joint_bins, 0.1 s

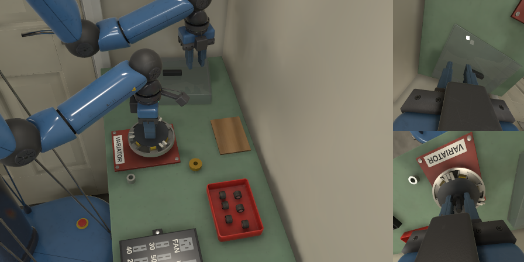R joints -48 21 83 0 -104 -142, 399 142 78, 0 0 -100, -18 98 0, 27. L joints 25 15 97 0 -112 -85, 479 399 110, 0 0 -100, -86 -50 0, 28. Torso joints 777. Base. Camera 603 -538 908, -7 64 -76, 99 16 3

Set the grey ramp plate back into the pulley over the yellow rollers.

128 128 128 128 128 128 107 128 128 128 128 128 128 76 128 128 128 128
